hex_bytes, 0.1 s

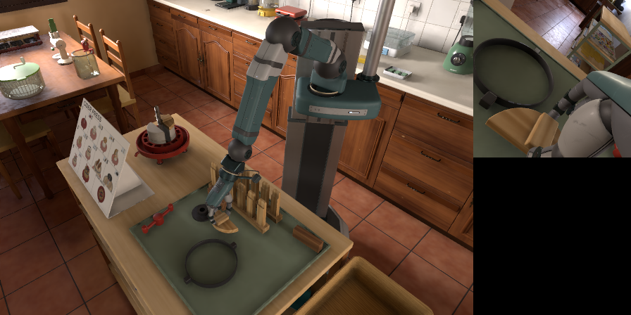R -69 824 707, 6 100 -6, -78 0 -63, 26, tips 15 18 124, 15 74 125, 7 44 64. Base. Camera 1715, -1 63 78, 100 2 0

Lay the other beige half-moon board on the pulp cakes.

6F682A7CA7F3802871E2A800800800800800800800800800800800800
